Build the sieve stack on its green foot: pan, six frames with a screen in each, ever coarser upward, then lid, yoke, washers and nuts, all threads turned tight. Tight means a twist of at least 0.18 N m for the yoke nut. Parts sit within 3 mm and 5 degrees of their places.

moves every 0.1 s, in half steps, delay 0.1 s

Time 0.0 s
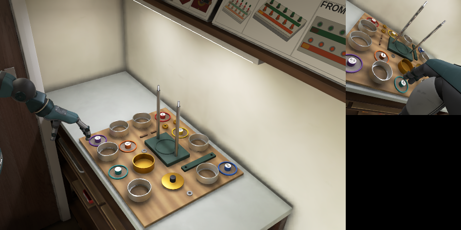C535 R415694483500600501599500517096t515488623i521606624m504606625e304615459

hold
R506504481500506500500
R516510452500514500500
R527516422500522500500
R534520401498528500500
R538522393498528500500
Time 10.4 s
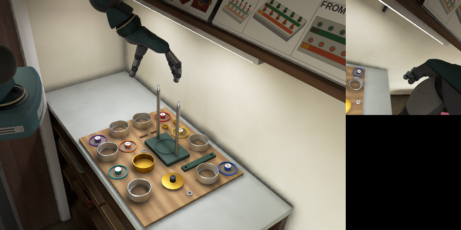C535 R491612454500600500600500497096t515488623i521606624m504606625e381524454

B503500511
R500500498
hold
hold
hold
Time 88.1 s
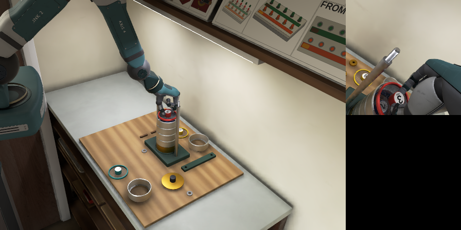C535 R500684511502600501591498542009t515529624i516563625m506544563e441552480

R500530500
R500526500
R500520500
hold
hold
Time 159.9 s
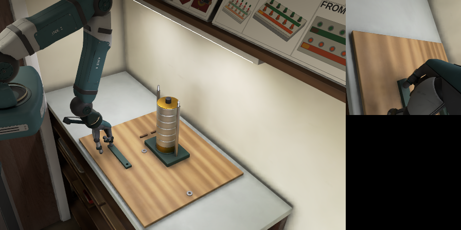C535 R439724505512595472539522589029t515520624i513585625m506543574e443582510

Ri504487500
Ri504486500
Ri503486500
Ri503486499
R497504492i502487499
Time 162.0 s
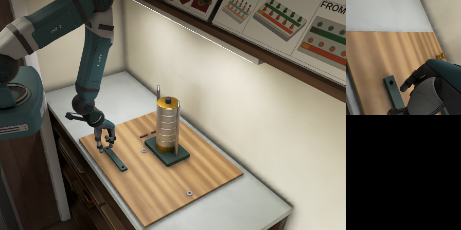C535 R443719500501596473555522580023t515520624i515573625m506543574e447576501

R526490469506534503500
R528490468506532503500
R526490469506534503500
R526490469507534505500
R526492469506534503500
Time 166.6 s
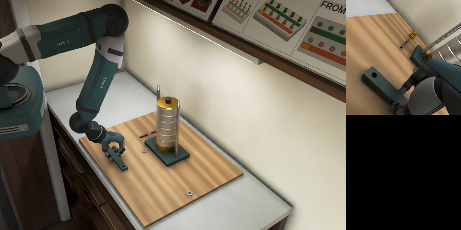C535 R451724497504600494581500559008t515531624i516564625m506544570e455587496

R542408513500504500500i502486496m500500497
R550402516500504500500m500500497
R554402518500504500500
R558402517500504500500m500500497
R558404517
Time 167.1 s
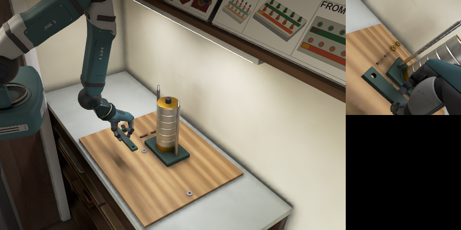C535 R463699501504600495583500556008t515531624i516564625m506544566e443556486

R559406519500502500500
R561404519500504500500m500501498
R563406519
R565408518500504500500
R569412520
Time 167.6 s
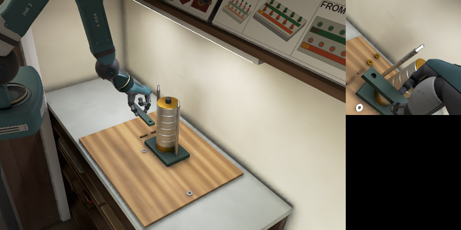C535 R479674506504600494584500554008t515531624i516564625m506545563e426538475

R571418522500504500500
R571430520
R569446518
R556476515500502498500
R540502511t502515496
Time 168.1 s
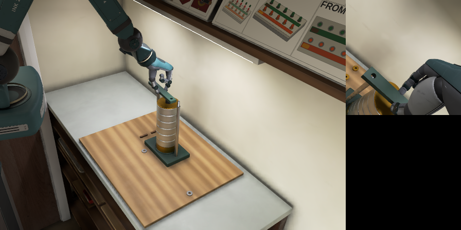C535 R497656511504600494586500551008t515531624i516564625m506545563e423535472

R521508506
hold
hold
hold
hold
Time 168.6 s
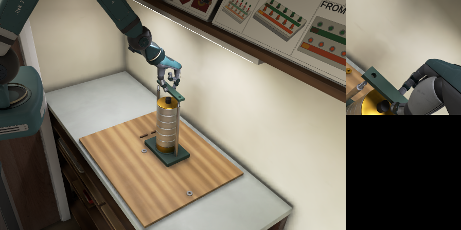C535 R501657512504600494586499551008t515531624i516565625m506545563e425537473

hold
R496502498500496496500
R492502497497492492500
R490504497497490490500
R490504497497490490500
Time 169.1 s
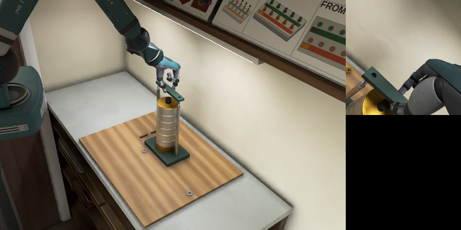C535 R500657512508599493584497554008t515531624i516565625m506545563e424537473

R492508499
R498512500
R500518500
R500520500
R498522500
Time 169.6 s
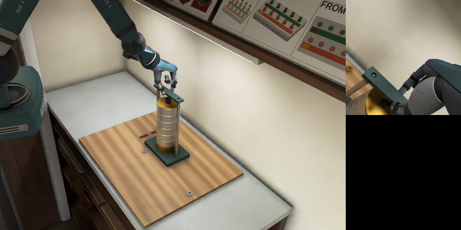C535 R499661511512599492582495557008t516531624i516565625m506545563e426538474

R500520500
R500514498
hold
hold
hold
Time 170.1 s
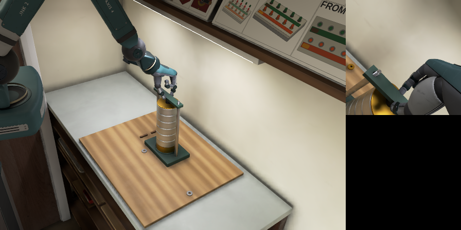C535 R499664511512599492582495557008t516531624i516565625m506545563e428539475

R500484500
R500468500
R498462500
R500468500
R500482500
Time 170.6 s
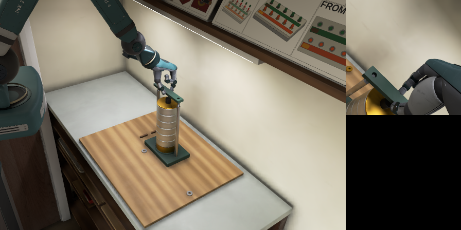C535 R499658511512599492582495557008t516531624i516565625m506545563e424536473

hold
hold
hold
R500502498500498498500
R500506498499498494500
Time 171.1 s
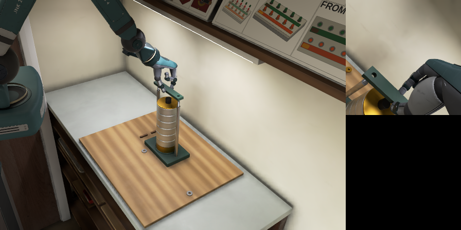C535 R499657511512599492582494557008t516531624i516565625m506545563e423536473

R500510498500498496500
R500514500
R500516500
R500520500
R500522500
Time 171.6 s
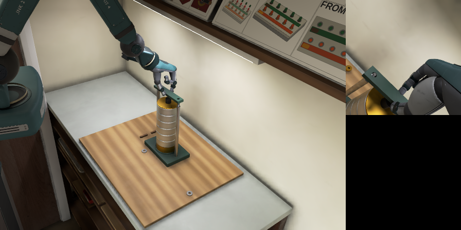C535 R499661511514599492581493558008t516531624i516565625m506545563e426538474

R500522500
R498514498
hold
hold
hold
Rt501507498i501492498
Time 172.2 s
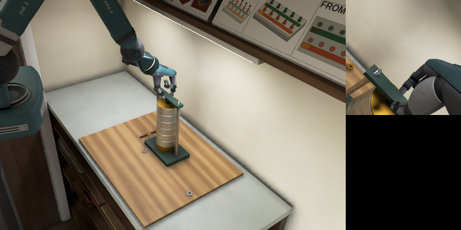C535 R499664511514599492581493558008t516532624i516565625m506545563e428539475

Rt500499500i500499500
Rt500498500i500502500
R500500500t500496500i500504500
Rt500490500i500508500m500499503
Ri500508500m500499506
Ri500503500
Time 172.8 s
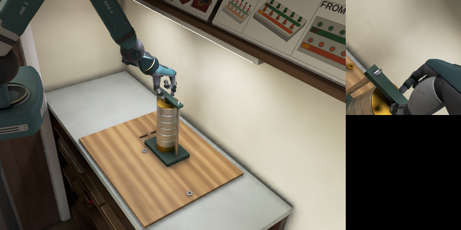C535 R499664511514599492581493558018t516525624i516572626m506544564e428539475

Rm500500506
R500492500m500500506
R500480500t500499501m500500505
R500478500
R500488500
